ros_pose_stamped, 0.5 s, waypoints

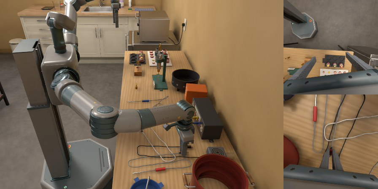R 601 -578 19, 10 0 -99, 7 100 1, 11. L 444 572 342, 0 0 -100, 0 100 0, 128. Base. Camera 230 -1222 814, 20 81 -55, 97 -23 1
right_pose: {position: {x: 0.6010, y: -0.5782, z: 0.0185}, orientation: {x: 0.037, y: 0.998, z: 0.001, w: 0.051}}
right_gripper: {position: 0.0111}
left_pose: {position: {x: 0.4442, y: 0.5725, z: 0.3420}, orientation: {x: 0.000, y: -1.000, z: 0.000, w: 0.001}}
left_gripper: {position: 0.1280}
base: {forward: 0.0000, left: 0.0000, turn_left: 0.000}

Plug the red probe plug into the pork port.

right_pose: {position: {x: 0.6253, y: -0.5175, z: 0.0987}, orientation: {x: 0.031, y: 0.998, z: -0.002, w: 0.052}}
right_gripper: {position: 0.0003}
left_pose: {position: {x: 0.4439, y: 0.5725, z: 0.3422}, orientation: {x: 0.000, y: -1.000, z: 0.001, w: 0.001}}
base: {forward: -0.0001, left: -0.0003, turn_left: 0.000}
